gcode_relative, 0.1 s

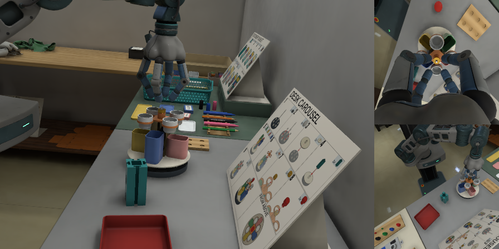R 507 233 214, 0 0 -100, 100 3 0, 38, tips 0 -29 157, 29 0 157, 0 29 157, -29 0 157. Camera 808 -699 470, -22 92 -33, 96 26 8

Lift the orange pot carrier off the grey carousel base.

G91 G1 X0.0 Y0.0 Z0.0 A0.0 B0.0 C0.0 S38.1
